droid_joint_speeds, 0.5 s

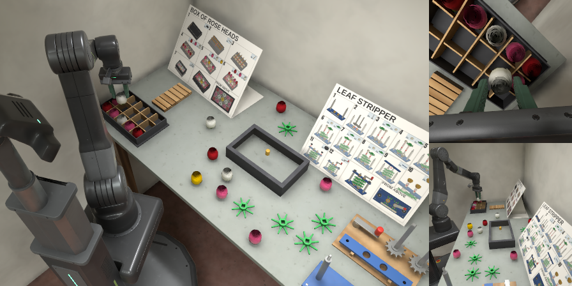R joints -26 25 92 0 63 11, 482 136 104, 0 0 -100, -26 97 0, 41. Torso joints 346. Base. Camera -513 -497 1151, 62 16 -77, 25 -97 0

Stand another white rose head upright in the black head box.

[0.01, 0.04, 0.03, 0.00, -0.07, -0.01, 0.68, 0.000, 0.000, 0.000, 0.000]
